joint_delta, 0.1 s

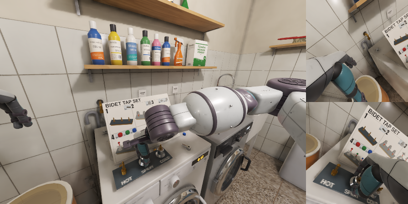R joints 146 57 -107 139 62 -78 86, 595 -148 61, -2 -1 -100, 100 1 -2, 31, tips 20 30 153, 31 81 154, 5 82 153. L joints 133 60 -65 125 -102 97 -119, 642 223 262, 0 0 -100, -100 0 0, 119, tips 22 14 152, 30 -130 154, 6 -130 154. Torso joints 291. Base. Head -25 18. Camera 259 -40 434, 86 -40 -31, -42 -91 0

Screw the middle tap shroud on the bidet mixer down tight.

R523556477486550657253501t501501500i499502500m501502501 L504499502498503503498500 T496 B500500500
